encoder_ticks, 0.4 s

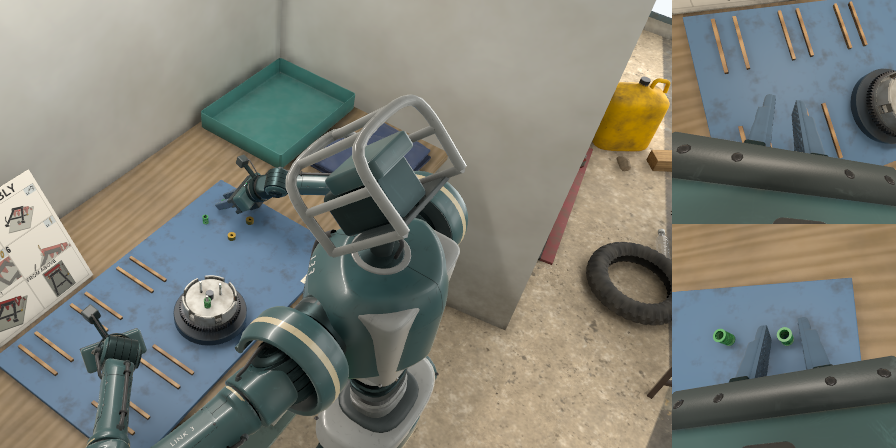R joints 39 43 -54 74 38 -32 -155, 636 -295 877, 73 14 -66, 19 -98 0, 32. L joints 52 77 -72 124 52 -41 -148, 457 263 997, 59 -30 -75, -44 -90 1, 21. Torso joints 491. Base. Camera -285 737 2233, 34 -61 -72, -82 -56 9
2494,2533,1429,2894,2485,1689,279,32,2644,2928,1225,3461,2641,1577,365,21,491,0,0,2048

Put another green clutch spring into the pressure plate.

2494,2533,1429,2894,2485,1689,279,12,2644,2928,1225,3461,2641,1578,365,21,491,0,0,2048
